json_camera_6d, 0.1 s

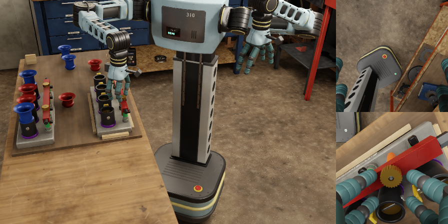R -190 -66 1430, -7 83 56, -30 51 -80, 34, tips 19 -25 131, 19 25 131, -19 25 131, -19 -25 131. L 309 -171 1323, -1 84 54, -77 34 -54, 112, tips 19 66 131, 19 -66 131, -19 -66 131, -19 66 131. Base. Camera 1702, 1 -84 -54
{"right": {"position": [-0.190, -0.066, 1.430], "rotation": [0.950, 0.227, -0.214, -0.304, 0.514, -0.802], "gripper": 0.034, "thumb": [0.019, -0.025, 0.131], "index": [0.019, 0.025, 0.131], "middle": [-0.019, 0.025, 0.131], "ring": [-0.019, -0.025, 0.131]}, "left": {"position": [0.309, -0.171, 1.323], "rotation": [0.634, 0.423, -0.648, -0.774, 0.336, -0.537], "gripper": 0.112, "thumb": [0.019, 0.066, 0.131], "index": [0.019, -0.066, 0.131], "middle": [-0.019, -0.066, 0.131], "ring": [-0.019, 0.066, 0.131]}, "base": [0.000, 0.000, 0.000]}

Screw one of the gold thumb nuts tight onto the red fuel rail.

{"right": {"position": [-0.191, -0.061, 1.423], "rotation": [0.966, -0.070, 0.248, 0.247, 0.527, -0.813], "gripper": 0.020, "thumb": [0.019, -0.013, 0.131], "index": [0.019, 0.012, 0.131], "middle": [-0.019, 0.013, 0.131], "ring": [-0.019, -0.014, 0.131]}, "left": {"position": [0.309, -0.171, 1.323], "rotation": [0.634, 0.423, -0.648, -0.774, 0.337, -0.537], "gripper": 0.112, "thumb": [0.019, 0.066, 0.131], "index": [0.019, -0.066, 0.131], "middle": [-0.019, -0.066, 0.131], "ring": [-0.019, 0.066, 0.131]}, "base": [0.000, 0.000, 0.000]}
